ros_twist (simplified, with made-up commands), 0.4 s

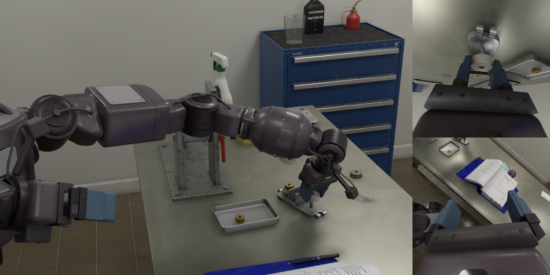R 497 -40 409, 21 85 -48, 92 -1 38, 94. L 505 736 60, -35 15 -93, -41 -91 1, 39. Camera 1025 -474 800, -53 75 -40, 82 56 -4

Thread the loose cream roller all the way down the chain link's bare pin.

right_twist: {linear: {x: 0.000, y: 0.000, z: 0.000}, angular: {x: 0.00, y: 0.00, z: 0.00}}
right_gripper: {position: 0.094}
left_twist: {linear: {x: -0.002, y: 0.001, z: -0.020}, angular: {x: 0.00, y: 0.00, z: 0.00}}
left_gripper: {position: 0.031}
